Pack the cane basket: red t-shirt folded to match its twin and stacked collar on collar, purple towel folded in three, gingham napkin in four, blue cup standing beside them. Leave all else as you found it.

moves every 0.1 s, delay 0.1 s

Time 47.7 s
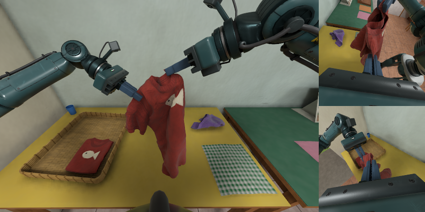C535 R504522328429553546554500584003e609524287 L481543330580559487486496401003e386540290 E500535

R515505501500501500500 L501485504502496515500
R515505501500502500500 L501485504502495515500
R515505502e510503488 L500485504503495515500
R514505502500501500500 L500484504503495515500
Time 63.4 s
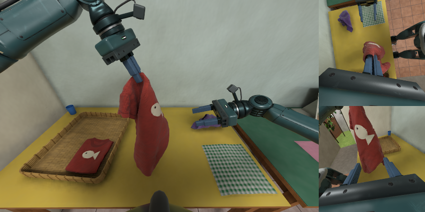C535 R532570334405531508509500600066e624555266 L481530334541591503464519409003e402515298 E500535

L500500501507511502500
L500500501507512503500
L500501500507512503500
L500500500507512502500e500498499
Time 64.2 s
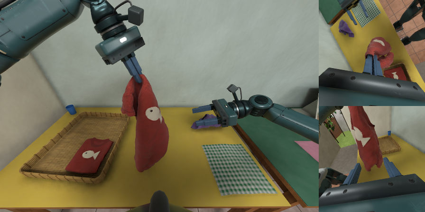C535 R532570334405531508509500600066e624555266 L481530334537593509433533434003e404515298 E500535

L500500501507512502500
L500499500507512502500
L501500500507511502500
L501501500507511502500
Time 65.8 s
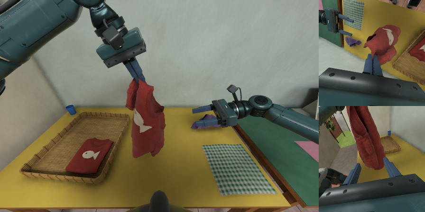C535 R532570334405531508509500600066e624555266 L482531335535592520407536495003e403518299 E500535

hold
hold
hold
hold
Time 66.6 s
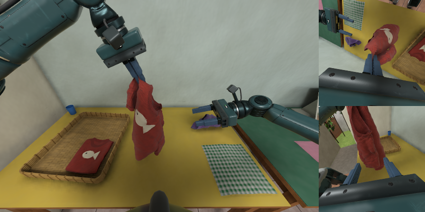C535 R532570334405531508509500600066e624555266 L482531335535592520407536495003e403518299 E500535

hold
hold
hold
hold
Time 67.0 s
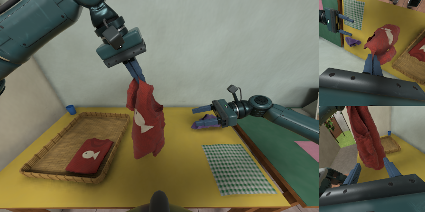C535 R532570334405531508509500600066e624555266 L482531335535592520407536495003e403518299 E500535

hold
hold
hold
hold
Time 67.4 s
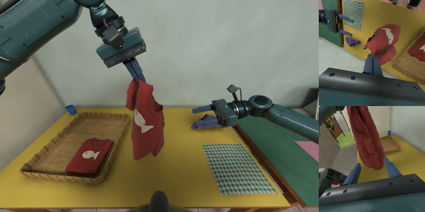C535 R532570334405531508509500600066e624555266 L482531335535592520407536495003e403518299 E500535

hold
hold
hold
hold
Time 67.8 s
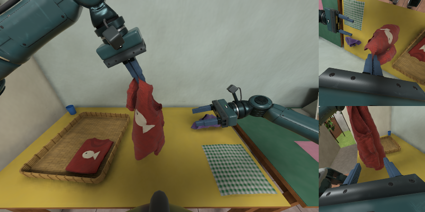C535 R532570334405531508509500600066e624555266 L482531335535592520407536495003e403518299 E500535

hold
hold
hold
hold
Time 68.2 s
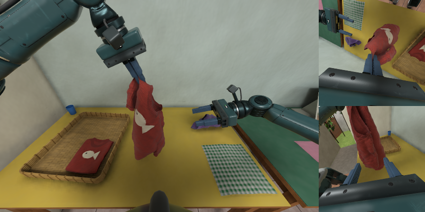C535 R532570334405531508509500600066e624555266 L482531335535592520407536495003e403518299 E500535

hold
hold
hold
L500500500502505501500
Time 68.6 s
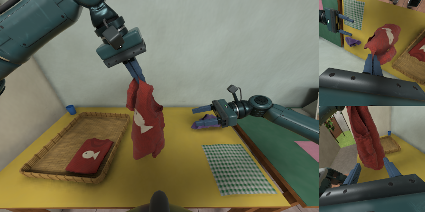C535 R532570334405531508509500600066e624555266 L482531335535592520407536495003e403518299 E500535

L500500500504510503500
L500500500505511503500
L500500500504511503500
L499500500504512503500
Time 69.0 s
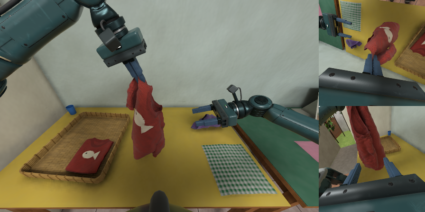C535 R532570334405531508509500600066e624555266 L482531335534592520406533507003e403518299 E500535

L499500500504512503500
L500500500505511503500e500498499
L500500500505511503500
L500499500504511503500
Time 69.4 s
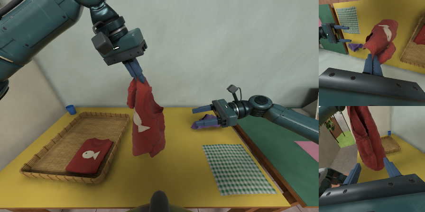C535 R532570334405531508509500600066e624555266 L482531335533592520408527527003e404518299 E500535

L500499500504511503500
L500500500504511504500
L500500500505512504500
L500500500505512503500
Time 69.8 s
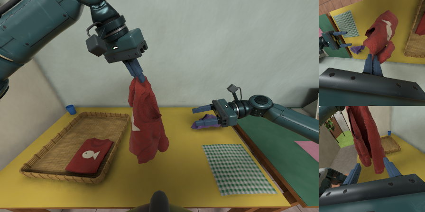C535 R532570334405531508509500600066e624555266 L482531335532593520412521543003e404518300 E500535

L499500500504511503500
L499500500504511503500
L500500500504511503500
L500500500504512503500
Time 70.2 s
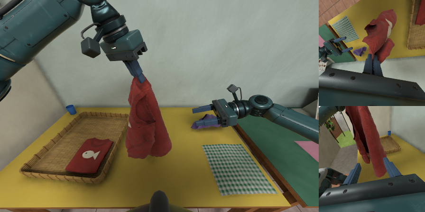C535 R532570334405531508509500600066e624555266 L481531335531593521420514559003e405519300 E500535

L500500500504511503500
L500500500503507502500
hold
L500499500
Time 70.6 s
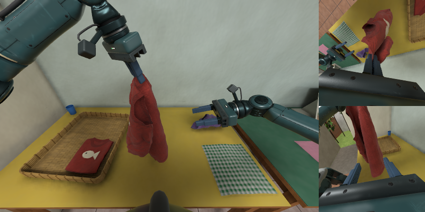C535 R532570334405531508509500600066e624555266 L481531335531593521428508569003e405519300 E500535

hold
hold
hold
hold
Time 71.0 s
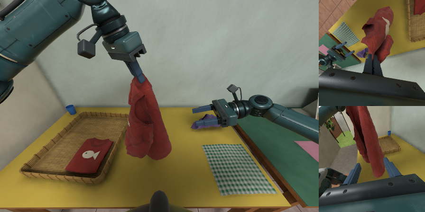C535 R532570334405531508509500600066e624555266 L481531335531593522428508569003e405519300 E500535

hold
hold
hold
hold
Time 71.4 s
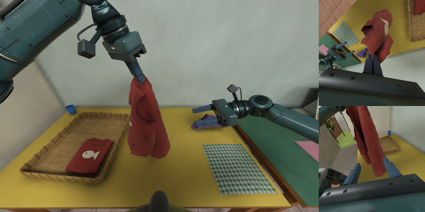C535 R532570334405531508509500600066e624555266 L481531335531593522428508569003e405519300 E500535

hold
hold
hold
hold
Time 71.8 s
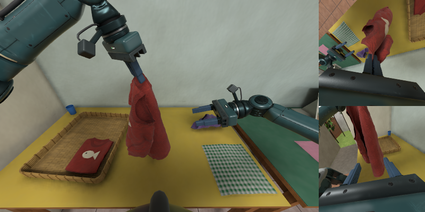C535 R532570334405531508509500600066e624555266 L481531335531593522428508569003e405519300 E500535

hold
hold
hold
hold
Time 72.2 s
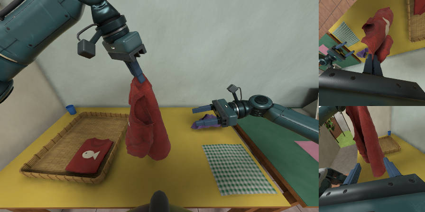C535 R532570334405531508509500600066e624555266 L481531335531593522428508569003e405519300 E500535

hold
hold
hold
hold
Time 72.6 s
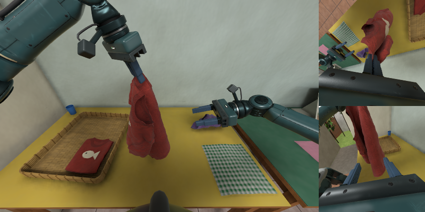C535 R532570334405531508509500600066e624555266 L481531335531593522428508569003e405519300 E500535

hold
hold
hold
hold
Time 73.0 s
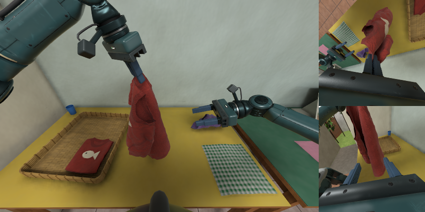C535 R532570334405531508509500600066e624555266 L481531335531593522428508569003e405519300 E500535

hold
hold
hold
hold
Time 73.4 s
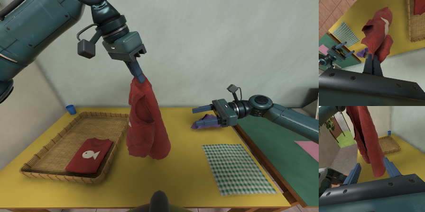C535 R532570334405531508509500600066e624555266 L481531335531593522428508569003e405519300 E500535

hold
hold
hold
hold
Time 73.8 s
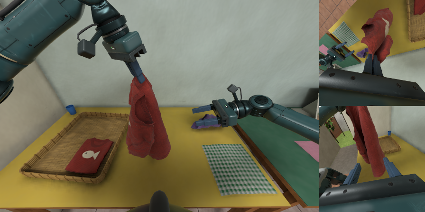C535 R532570334405531508509500600066e624555266 L481531335531593522428508569003e405519300 E500535

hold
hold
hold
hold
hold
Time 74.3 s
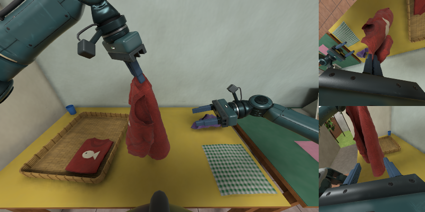C535 R532570334405531508509500600066e624555266 L481531335531593522428508569003e405519300 E500535

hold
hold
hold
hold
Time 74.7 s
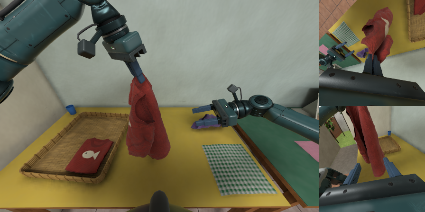C535 R532570334405531508509500600066e624555266 L481531335531593522428508569003e405519300 E500535

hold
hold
R488504495500500503495
R476508490501501506489
R470511487501502507500
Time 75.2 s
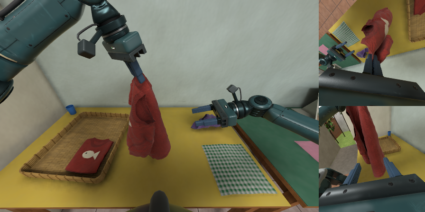C535 R530570333405530508509500600063e624555266 L481531335531593522428508569003e405519300 E500535

R471511487501502507495
R471510488501501506500
R471510488501501506495
R471510488501501507500
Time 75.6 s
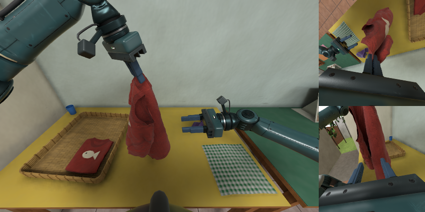C535 R518575328403520511511500599050e622562266 L481531335531593522428508569003e405519300 E500535

R472510487501501507495
R471510488501502506500
R473510489500502506500
R484506493
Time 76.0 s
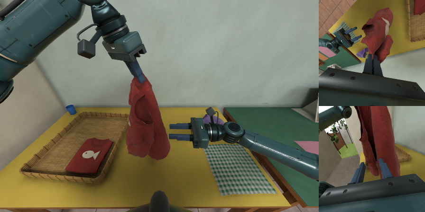C535 R504580322401509513513500599040e616573268 L481531335531593522428508569003e405519300 E500535

R495502497
hold
hold
hold
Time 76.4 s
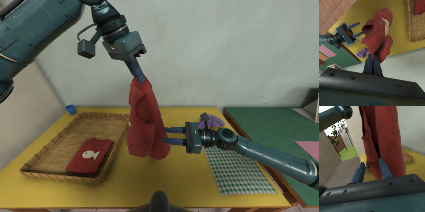C535 R501581321401507514514500599040e615574268 L481531335531593522428508569003e405519300 E500535

R493501501
R486501502
R482501503
R482501502
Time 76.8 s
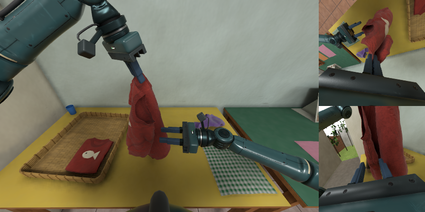C535 R496581321401507514514500599040e613575272 L481531335531593522428508569003e405519300 E500535

R482501502
R483501502
R483502502
R484502502
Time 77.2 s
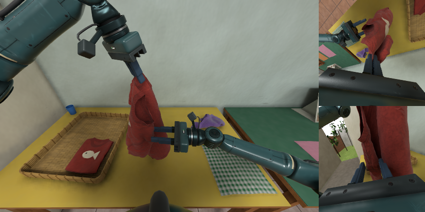C535 R488582322401507514514500599040e608576277 L481531335531593522428508569003e405519300 E500535

R490501502
hold
hold
R501500500500500500460
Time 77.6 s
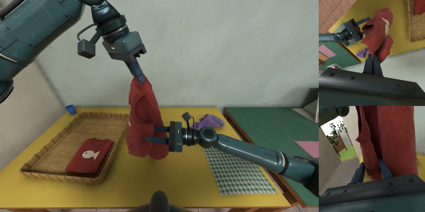C535 R486582323401507514514500599040e606577279 L481531335531593522428508569003e405519300 E500535

hold
R500500500
hold
hold
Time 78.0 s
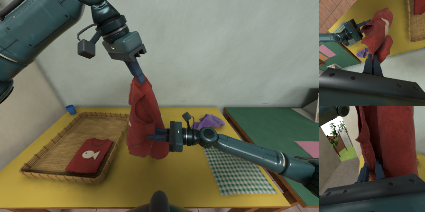C535 R486582323401507514514500599012e606577279 L481531335531593522428508569003e405519300 E500535

hold
hold
hold
hold
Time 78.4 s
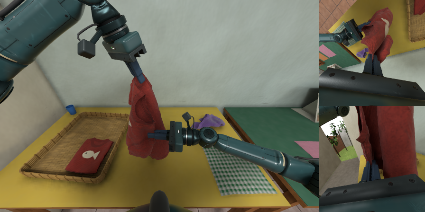C535 R486582323401507514514500599003e606577279 L481531335531593522428508569003e405519300 E500535

hold
hold
hold
R505496502500500497500 L499500501497494499500
R511493504500499494500 L498501502495488497500e498497498
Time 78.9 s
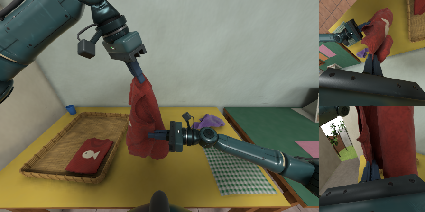C535 R487582323401509514514500599003e607575280 L481531335531593521426509566003e405519300 E500535

R514491506500499493500 L498501502494486497500
R513491505499499493500 L498501502494485497500
R512491505499499493500 L498501502494485497500
R512492506499499493500e507475504 L498501502494485497500
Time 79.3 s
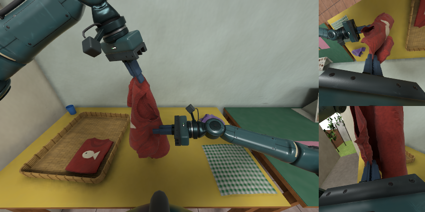C535 R492578325403519512512499599003e611564281 L480531336531593520414518548003e405518300 E500535

R513492506499499493500 L498501502493486497500
R513492506499499492500 L498500502493486496500
R513492505499499492500 L498501502494485496500
R513491505500499493500 L497501502494485497500
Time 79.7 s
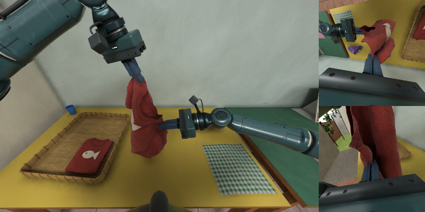C535 R498574328405530510511500599003e614555282 L479532337532593517407527526003e404518300 E500535

R513491505500499493500 L498501502494485497500
R513491505499499493500 L498500503494485497500
R513491506499499493500 L498501503494486497500e498497498
R513492506499499493500 L498501502494486497500
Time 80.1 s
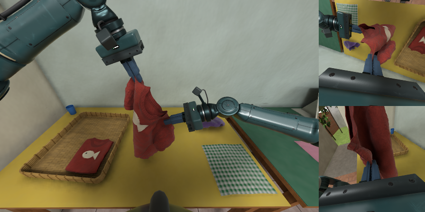C535 R504571330409540509509500600003e615549282 L479532338532593516405532503003e404518299 E500535

R513492505499499493500 L498500502494485496500
R513491505500499493500 L498500502494485496500
R513491506500499493500 L498501502493486497500
R513491505499499493500e500486501 L498501502493486497500
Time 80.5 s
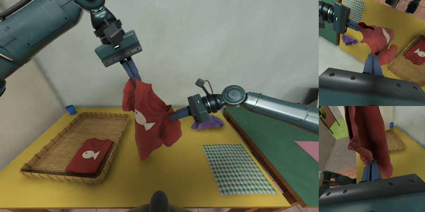C535 R509567333413549507508499600003e616544282 L478532339534593514409536479003e403518299 E500535

R513491505499499493500 L499501502494485497500
R513491505499499492500 L498501502494485497500
R510490506500499492500 L498501503494486498500
R507488507500499492500 L497501504493486499500
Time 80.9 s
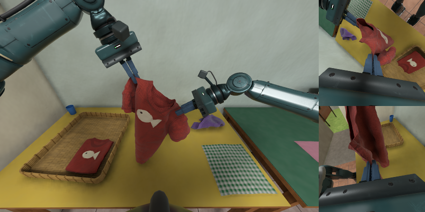C535 R515563335419559505506500600003e615539283 L477533340535593513418537457003e402518299 E500535

R506488506500499492500 L497502504493486499500
R506488506500499492500 L497502504493486499500
R505488506500499492500 L498501504493486499500e501496499
R505487506500499492500 L498501505493486499500
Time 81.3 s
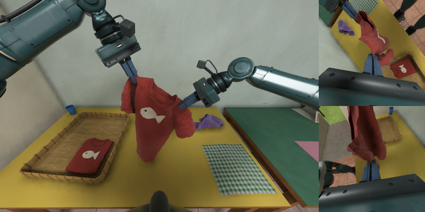C535 R517558337426567504505499600003e613535285 L476534341534594510427533440003e403518299 E500535

R506487506500499492500 L497501504494486499500
R507487507500499492500 L497502504494486500500
R506488507499499491500 L497502504493486500500
R506487506499499491500e489484507 L498502504493486499500
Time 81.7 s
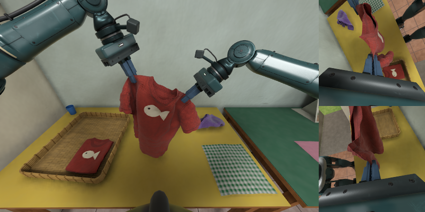C535 R520552340436576503503499600003e608528289 L475534343533594508444526421003e404517299 E500535

R506487506500499492500e490483505 L497502504493486499500
R506487506500499492500 L497502504493486499500
R506487506500499492500 L498501504494486499500
R506488506500499492500 L498502504493486499500
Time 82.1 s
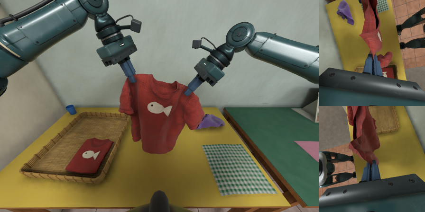C535 R522547343445584501502500600003e604521291 L473535345533594505462518409003e404517299 E500535

R506487506500499492500 L498502504493486499500
R507487507500499492500 L498502504493486499500
R506487507500499491500 L498501504493486500500e502495499
R506487506500499491500 L497501504493486500500
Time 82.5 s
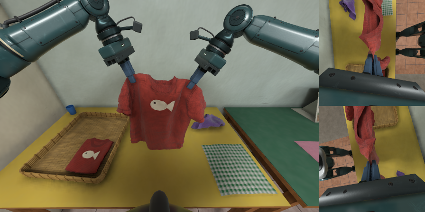C535 R525541346456590500500500600003e598516294 L473536347533594502482508402003e405516300 E500535

R506487506500499492500 L497501504494486499500
R506488506500500493500 L497502504494487499500
R504492504500500495500 L498501503496491499500
hold
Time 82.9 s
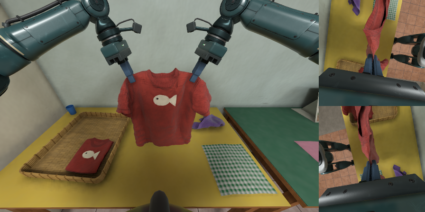C535 R527536348465594500500500600003e593511295 L472536348534594500500500400003e406516300 E500535

hold
hold
L500500500
hold
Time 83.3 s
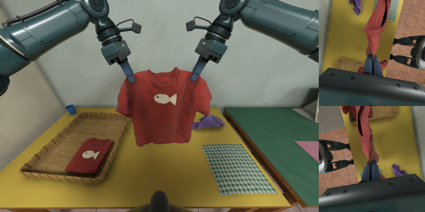C535 R528536348465594500500500600003e593511295 L471536348535594500500500400003e405516300 E500535

hold
hold
hold
hold
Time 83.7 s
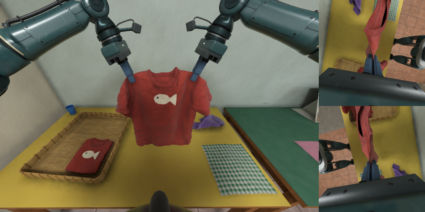C535 R528536348465594500500500600003e593511295 L472536348535594500500500400003e405516300 E500535

hold
hold
hold
hold
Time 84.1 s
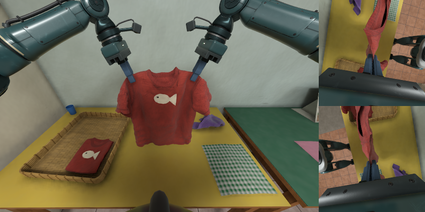C535 R528536348465594500500500600003e593511295 L471536348535594500500500400003e405516300 E500535

hold
hold
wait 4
B504499500
B516498501
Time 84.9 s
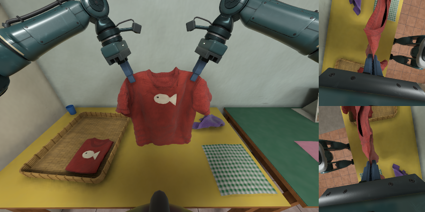C535 R528536348465594500500500600003e593511296 L472536348535594500500500400003e405516300 E500535

B529497501
B535496501
B528496501
hold
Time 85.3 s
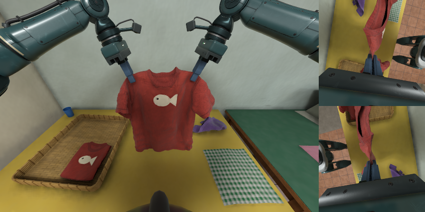C535 R528536348465594500500500600003e593511296 L471537348535594500500500400003e406516300 E500535

hold
hold
hold
hold
